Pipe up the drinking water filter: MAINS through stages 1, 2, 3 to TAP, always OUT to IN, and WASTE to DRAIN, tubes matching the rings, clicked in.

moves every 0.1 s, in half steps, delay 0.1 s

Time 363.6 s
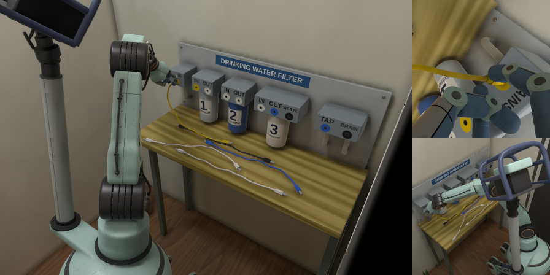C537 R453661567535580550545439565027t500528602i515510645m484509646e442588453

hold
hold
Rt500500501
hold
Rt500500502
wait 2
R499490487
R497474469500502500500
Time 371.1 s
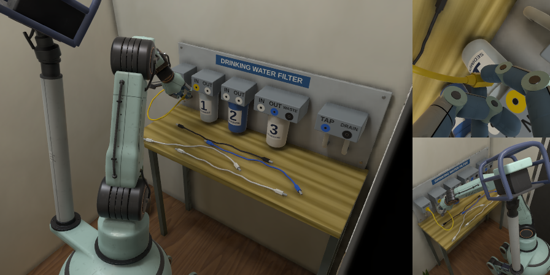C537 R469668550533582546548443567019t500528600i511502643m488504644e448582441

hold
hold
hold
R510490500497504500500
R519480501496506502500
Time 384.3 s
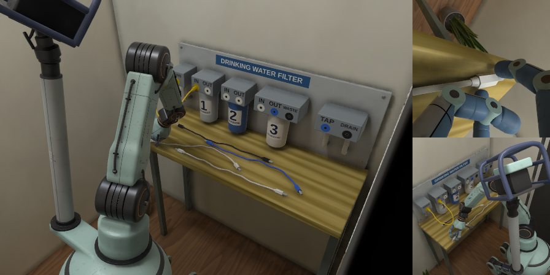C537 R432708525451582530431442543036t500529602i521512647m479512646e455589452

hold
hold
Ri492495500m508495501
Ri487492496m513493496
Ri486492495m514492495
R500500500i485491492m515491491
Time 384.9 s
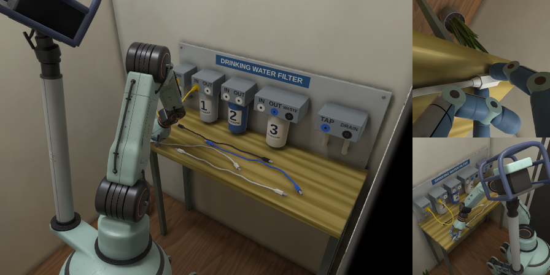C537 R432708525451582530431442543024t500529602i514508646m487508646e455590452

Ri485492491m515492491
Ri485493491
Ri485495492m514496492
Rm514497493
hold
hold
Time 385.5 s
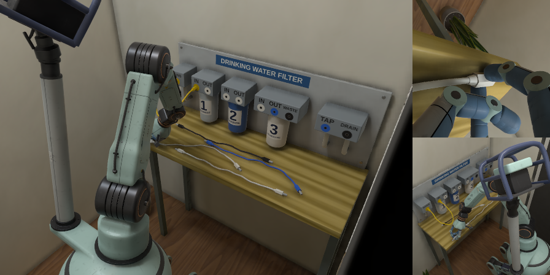C537 R432707525451582530431442543020t500529602i513505644m488503644e455589452

R495482497498506499500
R487458494498516499500
R478438489500526500500
R469428485500532500500
R464422482500536500500
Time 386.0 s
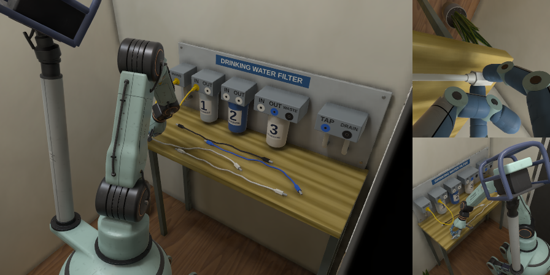C537 R429697523456582537438443553019t500529603i513503644m489502643e452584444

R465422483500538500500
R472420485502538501500
R478416487502538501500
R496414492499538502500
R518418498499538502500
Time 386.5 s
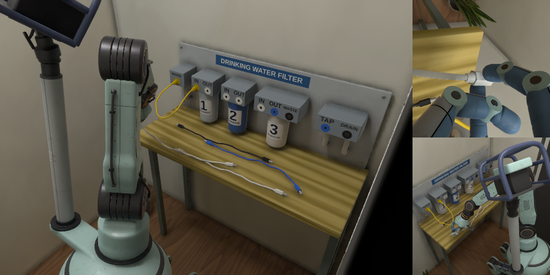C537 R422675519472582550459443571019t500529602i513503644m489502643e448575420

R544430507500538500500
R564448513500538500500
R577460520500538500500
R580470522500538500500
R586478524500538500500
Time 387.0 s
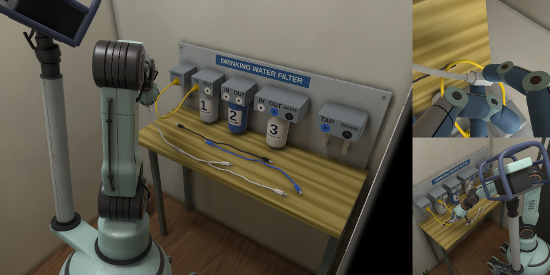C537 R438660523491582557487443581019t500529603i512503644m489502643e448573408

R586484524500538500500
R588488525500538500500
R588492528500538500500
R591496530500538500500
R591500530500538497500
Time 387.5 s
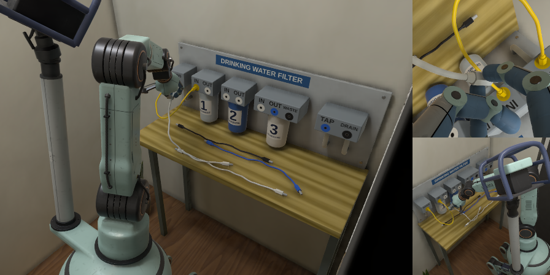C537 R462656530510582556517443580019t500529602i512503644m489502643e447574413

R590510532500538497500
R585522535501538498500
R550542537500534500500
R510556534500528500500
R498548528501518498500
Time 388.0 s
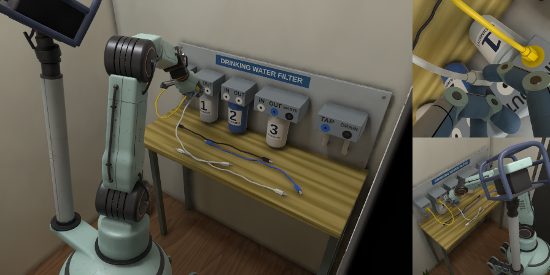C537 R481662538528582549542443571019t500529603i512503644m489502643e450577427

R501528520501510498500
R502512511
R500504503500502500500
hold
hold
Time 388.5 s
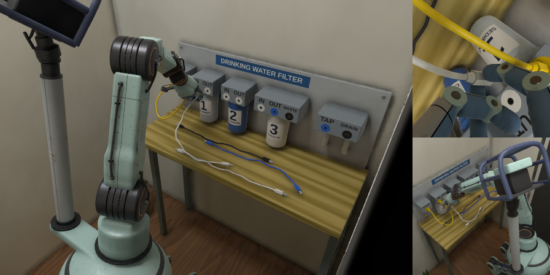C537 R482667542533582547547443567019t500529602i512503644m489502643e450580435

hold
hold
hold
hold
hold
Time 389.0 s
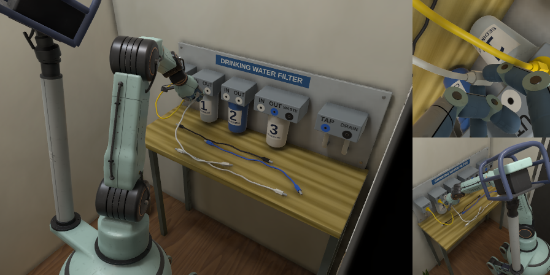C537 R481667542533582547547443567019t500529603i512503644m489502643e450580435

hold
hold
hold
R509490501496500502500
R520480502495500504500
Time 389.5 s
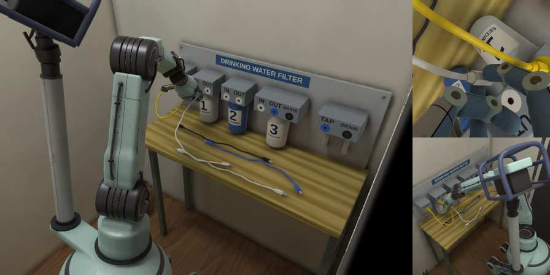C537 R482667542532582547547443568019t500529602i512503644m489502643e450580435

R526476501494500505500
R526478501494500505500
R521484505495500504500
R517490507
R514494512497500500500
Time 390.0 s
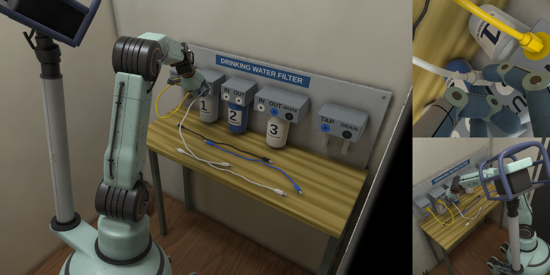C537 R488662543529586543549449570019t500529603i512503644m489502643e452580436

R512498514
R510500514
R508500513
R509500511
R509498511
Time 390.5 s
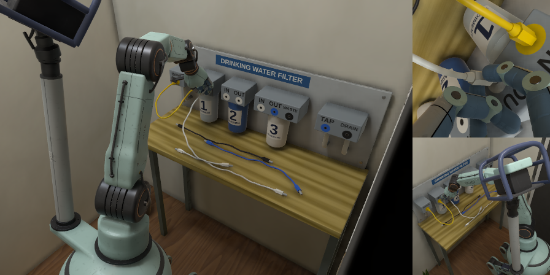C537 R490661546528586542549450571019t500529602i512502644m489500643e453582439

R508500510
R508500510
hold
hold
hold
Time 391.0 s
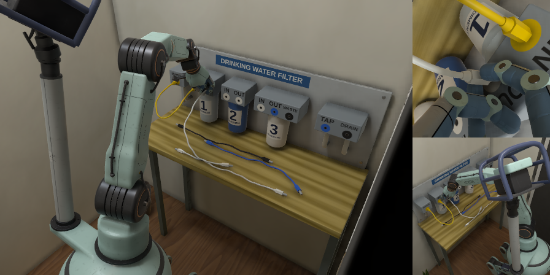C537 R492661548528586542549450571019t500529603i512500643m489498642e454583441

Rt500499498i507504499m493504499
hold
Ri507504499m493504499
Ri508506501m491507502
Rt500500501i502505503m497506504
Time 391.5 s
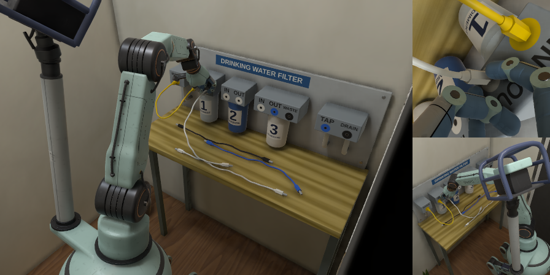C537 R492661548528586542549449571027t500528600i519504642m483502641e454583441

Ri497504503m502505503
Rt500501502i494502503m504502503
Ri490502501m504502502
Ri489502501m506502502
Ri492503501m505504502
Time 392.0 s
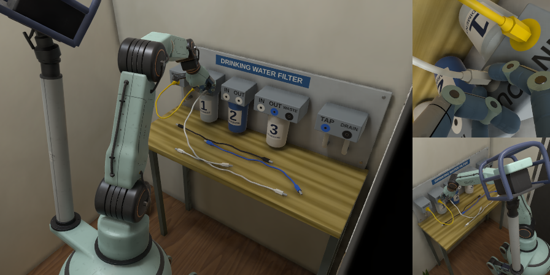C537 R492661548528586542549449571026t500529603i514508646m483507646e454583441

Ri498503502m504505502
Ri504504501m500506502
R502502501501500498500i508504500m496507501
R492504490505500496500i509502499m494506499
R482506477510500492500i510500499m493505499
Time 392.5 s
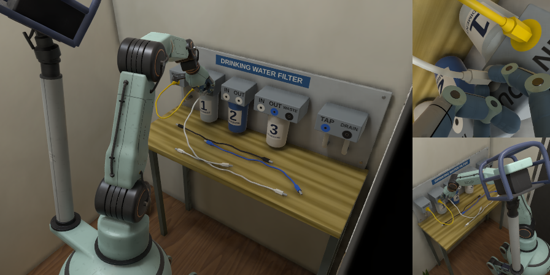C537 R491661547529586542549448571026t500529603i515510647m486509647e453583441

R476506468513500492500i504499499m494501499
R478506472512500494500i498499500m499498500
R487504484i496500501m502497501
Ri496500501
R500500500
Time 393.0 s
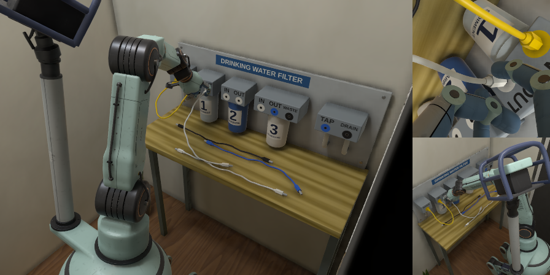C537 R487662541534580550546440566032t500529603i519510646m481511647e451579432

Rm502499500
Ri492496500m508495500
Ri493496501m507496501
Ri492496500m508495500
Ri494497499m506497499
